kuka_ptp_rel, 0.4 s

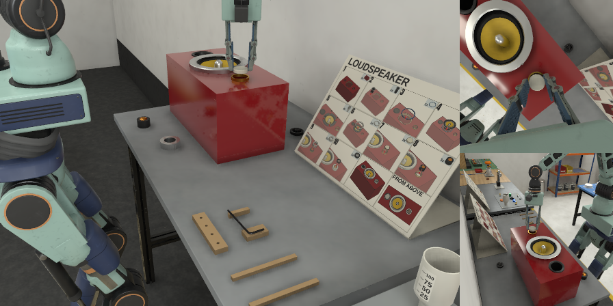R joints -12 25 -24 108 28 49 89, 509 -10 248, 9 18 -98, 89 -46 0, 38. Torso joints 396. Base. Camera 16 -979 549, 38 80 -47, 90 -43 0

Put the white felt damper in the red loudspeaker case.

PTP_REL {A1 0.12, A2 0.70, A3 0.40, A4 0.42, A5 0.60, A6 -1.03, A7 -0.44}
GRIP(28.1)
